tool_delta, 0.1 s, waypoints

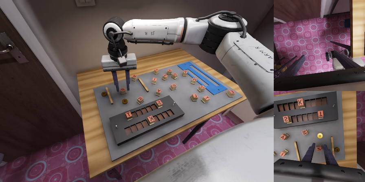R -68 379 375, 0 100 0, -99 0 -14, 38. L -418 319 34, 0 100 0, 90 0 43, 128. Base. Head -25 47. Camera 458, 0 73 68, 100 0 0

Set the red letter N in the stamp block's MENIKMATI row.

R473502502501499470500 L500501499500500501500 B500500500 E501500
